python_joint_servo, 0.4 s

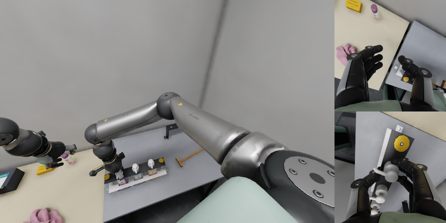R joints 81 4 -104 81 -75 -6 156, 493 29 990, -1 0 -100, 98 18 -1, 35, tips 0 -24 145, 23 10 143, 0 29 148, -23 12 144. L joints 109 37 -123 101 -55 -8 -110, 628 209 1118, 37 -2 -93, 11 -99 7, 35, tips 0 28 144, 23 -25 147, 0 -25 146, -23 -25 146. Torso joints 925. Base. Camera 128 -42 1659, 64 -39 -66, -52 -86 0
right.servo_j([1.422, 0.078, -1.809, 1.415, -1.301, -0.105, 2.731])
right.gripper.move(0.035)
right.move_thumb(0.000, -0.024, 0.145)
right.move_index(0.023, 0.010, 0.143)
right.move_middle(0.000, 0.029, 0.148)
right.move_ring(-0.023, 0.012, 0.144)
left.servo_j([1.897, 0.644, -2.142, 1.769, -0.964, -0.143, -1.925])
left.gripper.move(0.035)
left.move_thumb(0.000, 0.028, 0.144)
left.move_index(0.023, -0.025, 0.147)
left.move_middle(0.000, -0.025, 0.146)
left.move_ring(-0.023, -0.025, 0.146)
torso.move(0.925)
base.move(0.000, 0.000, 0.000)

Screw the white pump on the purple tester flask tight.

right.gripper.move(0.043)
right.move_thumb(0.000, -0.031, 0.145)
right.move_index(0.023, 0.028, 0.147)
right.move_middle(0.000, 0.030, 0.147)
right.move_ring(-0.023, 0.026, 0.146)
left.servo_j([1.897, 0.645, -2.142, 1.771, -0.964, -0.144, -1.925])
left.move_thumb(0.000, 0.027, 0.144)
